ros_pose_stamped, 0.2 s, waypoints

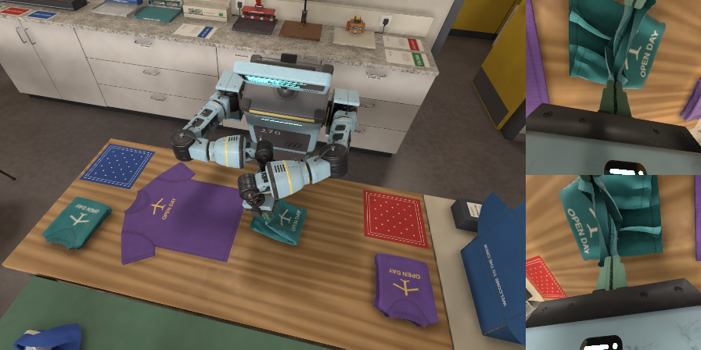R 387 33 909, 15 32 -94, -11 -94 -34, 2. L 509 19 910, -14 33 -93, 11 94 31, 2. Base. Camera 1150 106 1865, -66 -12 -74, -21 98 4
right_pose: {position: {x: 0.3870, y: 0.0334, z: 0.9095}, orientation: {x: -0.982, y: 0.065, z: -0.065, w: 0.167}}
right_gripper: {position: 0.0021}
left_pose: {position: {x: 0.5093, y: 0.0192, z: 0.9098}, orientation: {x: -0.045, y: -0.982, z: -0.163, w: 0.079}}
left_gripper: {position: 0.0024}
base: {forward: 0.0000, left: 0.0000, turn_left: 0.000}

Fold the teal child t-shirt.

right_pose: {position: {x: 0.3850, y: 0.0195, z: 0.8861}, orientation: {x: -0.974, y: 0.067, z: -0.062, w: 0.205}}
right_gripper: {position: 0.0000}
left_pose: {position: {x: 0.5072, y: 0.0063, z: 0.8875}, orientation: {x: -0.041, y: -0.976, z: -0.202, w: 0.076}}
left_gripper: {position: 0.0001}
base: {forward: 0.0000, left: -0.0001, turn_left: 0.000}
